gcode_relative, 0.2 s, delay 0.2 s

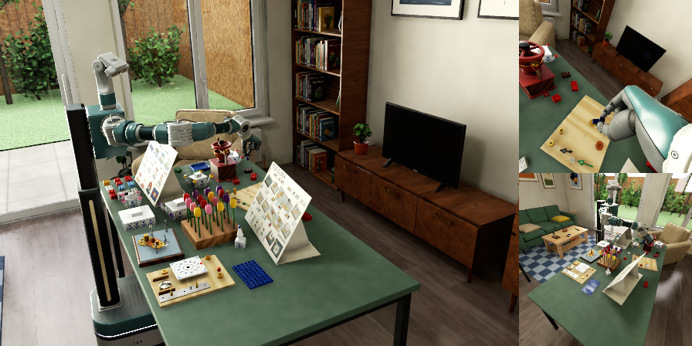R 658 -195 1017, -9 25 -96, 90 44 3, 2, tips 15 33 124, 16 56 126, 6 44 67, -10 42 59, -22 41 54. Base. Camera -53 -2200 1787, 33 86 -38, 93 -37 -4

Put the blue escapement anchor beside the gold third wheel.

G91 G1 X-1.2 Y-0.6 Z0.6 A0.0 B0.0 C0.0 S0.0
M100 (base) -48.3 -15.2 -3.3
